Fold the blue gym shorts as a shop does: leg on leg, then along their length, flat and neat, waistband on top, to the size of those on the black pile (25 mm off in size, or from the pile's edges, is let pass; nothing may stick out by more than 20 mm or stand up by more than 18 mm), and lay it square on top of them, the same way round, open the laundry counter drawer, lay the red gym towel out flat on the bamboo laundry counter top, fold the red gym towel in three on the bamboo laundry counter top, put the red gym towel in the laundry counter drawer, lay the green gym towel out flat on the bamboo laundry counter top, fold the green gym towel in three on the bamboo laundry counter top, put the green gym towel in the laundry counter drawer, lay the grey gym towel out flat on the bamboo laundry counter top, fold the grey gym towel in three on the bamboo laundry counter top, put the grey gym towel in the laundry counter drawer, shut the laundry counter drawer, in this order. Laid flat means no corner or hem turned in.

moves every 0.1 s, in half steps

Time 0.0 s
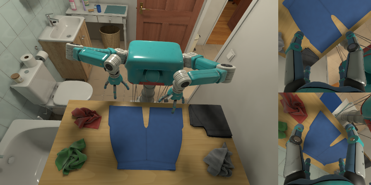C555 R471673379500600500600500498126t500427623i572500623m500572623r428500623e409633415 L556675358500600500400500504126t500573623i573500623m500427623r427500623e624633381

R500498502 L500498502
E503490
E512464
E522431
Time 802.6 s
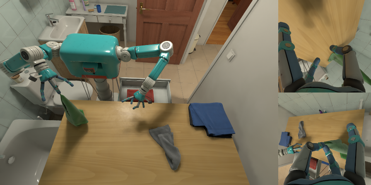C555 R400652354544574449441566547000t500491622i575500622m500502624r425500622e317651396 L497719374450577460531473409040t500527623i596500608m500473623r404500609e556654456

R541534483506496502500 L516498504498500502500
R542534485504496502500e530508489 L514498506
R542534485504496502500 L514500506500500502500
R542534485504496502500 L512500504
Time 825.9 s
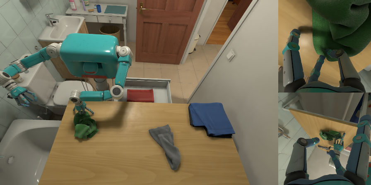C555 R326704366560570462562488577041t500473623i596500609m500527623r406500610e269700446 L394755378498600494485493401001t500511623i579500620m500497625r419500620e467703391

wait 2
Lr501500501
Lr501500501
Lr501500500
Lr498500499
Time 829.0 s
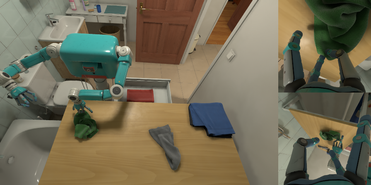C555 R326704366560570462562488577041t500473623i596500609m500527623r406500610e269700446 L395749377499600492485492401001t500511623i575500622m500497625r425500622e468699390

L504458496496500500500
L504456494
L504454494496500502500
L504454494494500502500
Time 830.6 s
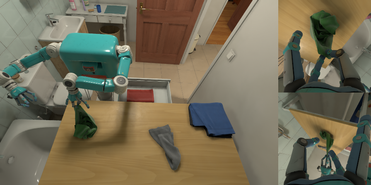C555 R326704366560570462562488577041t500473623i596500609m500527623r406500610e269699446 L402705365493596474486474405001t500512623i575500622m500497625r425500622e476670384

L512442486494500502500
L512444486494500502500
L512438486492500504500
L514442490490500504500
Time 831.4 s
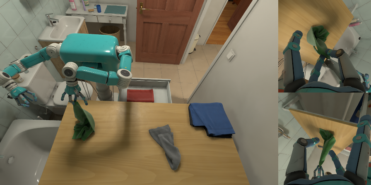C555 R326704366560570462562488577041t500473623i596500609m500527623r406500610e269699446 L407681358488592462488461409001t500512623i575500622m500497625r425500622e482657386

L516442488490500506500
L514440490488500506500
L514442490488500504500
L512442492490502504500
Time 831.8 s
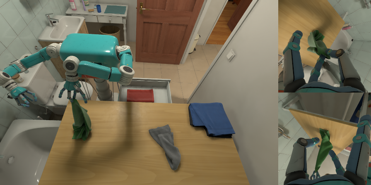C555 R326704366560570462562488577041t500473623i596500609m500527623r406500610e269699446 L410668355484588455489453412001t500512623i575500622m500498625r425500622e485651387

L512444492490500504500
L512444492490500504500
L512444492490500504500
L510446494490500504500
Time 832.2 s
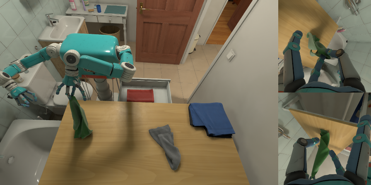C555 R326704366560570462562488577041t500473623i596500609m500527623r406500610e269699446 L413657352481584449491446416001t500512623i575500622m500498624r425500622e487645389

L510446494490500504500
L508446494490500504500
L506448496492500504500
L506450498492500504500
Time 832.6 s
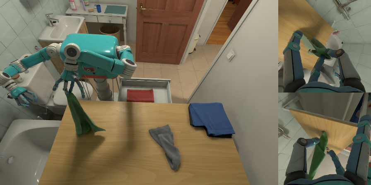C555 R326704366560570462562488577041t500473623i596500609m500527623r406500610e269699446 L414646351478580444493441420001t500512624i575500622m500498624r425500622e487640391

L506450498492500502500
L506452498492500502500
L504452498494500502500
L504454498494500502500
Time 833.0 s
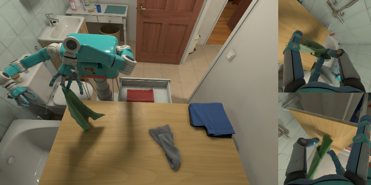C555 R326704366560570462562488577041t500473623i596500609m500527623r406500610e269699446 L415635349477576440494437423001t500512624i575500622m500498624r425500622e487635393

L504458500494500502500
L504460500494500504500
L502460500494500504500
L502462500494500502500
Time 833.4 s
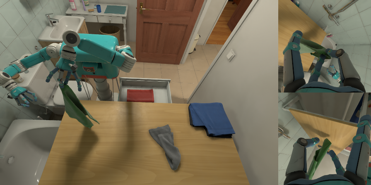C555 R326704366560570462562488577041t500473623i596500609m500527623r406500610e269699446 L416627349475573437495434425001t500513624i575500622m500498624r425500622e486632395

L502466502494500500500
L502478502
hold
hold
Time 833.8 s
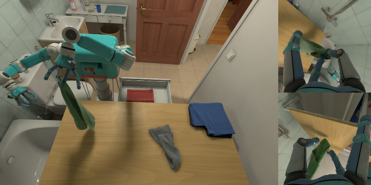C555 R326704366560570462562488577041t500473623i596500609m500527623r406500610e269699446 L416624349475572435495432427001t500513624i575500622m500498624r425500622e485629396

hold
hold
hold
hold
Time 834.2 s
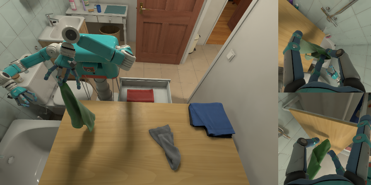C555 R326704366560570462562488577041t500473623i596500609m500527623r406500610e269699446 L416624349475572435495432427001t500513624i575500622m500498624r425500622e485629396

hold
hold
hold
hold
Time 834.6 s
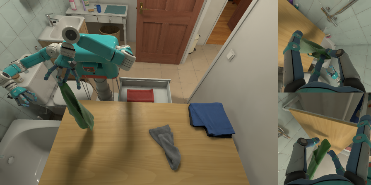C555 R326704366560570462562488577041t500473623i596500609m500527623r406500610e269699446 L416624349475572435495432427001t500513624i575500622m500498624r425500622e485629396

hold
hold
hold
hold
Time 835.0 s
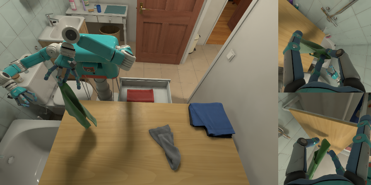C555 R326704366560570462562488577041t500473623i596500609m500527623r406500610e269699446 L416624349475572435495432427001t500513624i575500622m500498624r425500622e485629396

hold
hold
hold
hold
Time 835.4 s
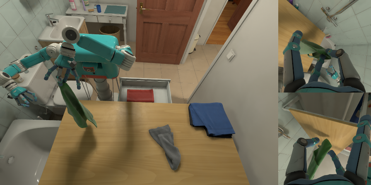C555 R326704366560570462562488577041t500473623i596500609m500527623r406500610e269699446 L416624349475572435495432427001t500513624i575500622m500498624r425500622e485629396

hold
hold
hold
hold
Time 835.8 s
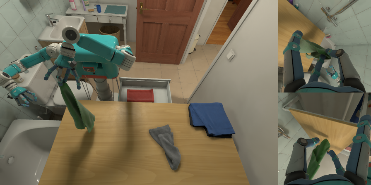C555 R326704366560570462562488577041t500473623i596500609m500527623r406500610e269699446 L416624349475572435495432427001t500513624i575500622m500498624r425500622e485629396

hold
hold
hold
hold
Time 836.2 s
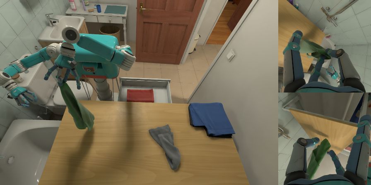C555 R326704366560570462562488577041t500473623i596500609m500527623r406500610e269699446 L416624349475572435495432427001t500513624i575500622m500498624r425500622e485629396

hold
hold
hold
hold
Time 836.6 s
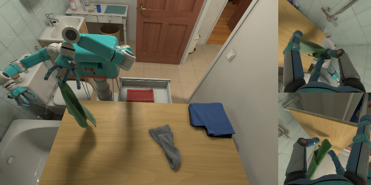C555 R326704366560570462562488577041t500473623i596500609m500527623r406500610e269699446 L416624349475572435495432427001t500513624i575500622m500498624r425500622e485629396

hold
hold
hold
hold
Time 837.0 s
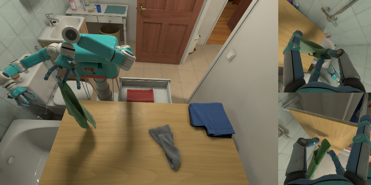C555 R326704366560570462562488577041t500473623i596500609m500527623r406500610e269699446 L416624349475572435495432427001t500513624i575500622m500498624r425500622e485629396

hold
hold
hold
hold
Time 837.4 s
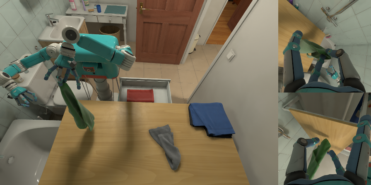C555 R326704366560570462562488577041t500473623i596500609m500527623r406500610e269699446 L416624349475572435495432427001t500513624i575500622m500498624r425500622e485629396

hold
hold
hold
hold
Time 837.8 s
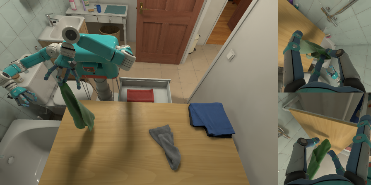C555 R326704366560570462562488577041t500473623i596500609m500527623r406500610e269699446 L416624349475572435495432427001t500513624i575500622m500498624r425500622e485629396

hold
hold
hold
hold
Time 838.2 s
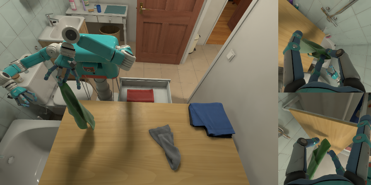C555 R326704366560570462562488577041t500473623i596500609m500527623r406500610e269699446 L416624349475572435495432427001t500513624i575500622m500498624r425500622e485629396

hold
hold
hold
hold
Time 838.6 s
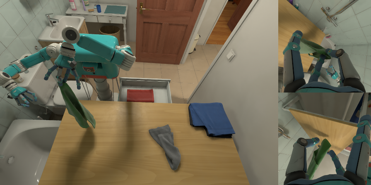C555 R326704366560570462562488577041t500473623i596500609m500527623r406500610e269699446 L416624349475572435495432427001t500513624i575500622m500498624r425500622e485629396

hold
hold
hold
hold
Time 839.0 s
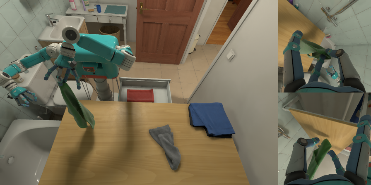C555 R326704366560570462562488577041t500473623i596500609m500527623r406500610e269699446 L416624349475572435495432427001t500513624i575500622m500498624r425500622e485629396

hold
hold
hold
hold
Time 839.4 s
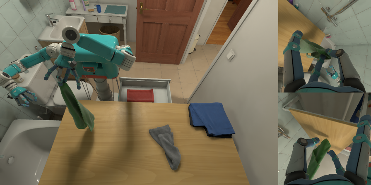C555 R326704366560570462562488577041t500473623i596500609m500527623r406500610e269699446 L416624349475572435495432427001t500513624i575500622m500498624r425500622e485629396

hold
hold
hold
hold
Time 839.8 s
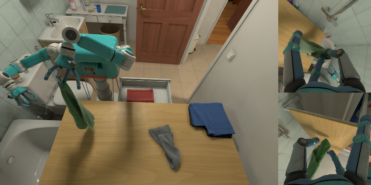C555 R326704366560570462562488577041t500473623i596500609m500527623r406500610e269699446 L416624349475572435495432427001t500513624i575500622m500498624r425500622e485629396

hold
hold
hold
hold
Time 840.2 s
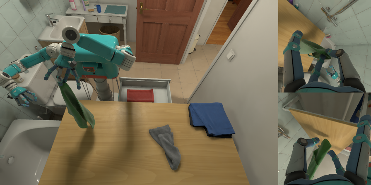C555 R326704366560570462562488577041t500473623i596500609m500527623r406500610e269699446 L416624349475572435495432427001t500513624i575500622m500498624r425500622e485629396

hold
hold
hold
hold
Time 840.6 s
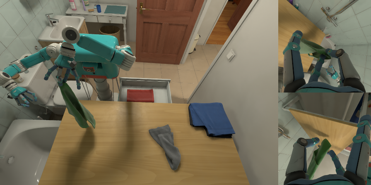C555 R326704366560570462562488577041t500473623i596500609m500527623r406500610e269699446 L416624349475572435495432427001t500513624i575500622m500498624r425500622e485629396

hold
hold
hold
hold
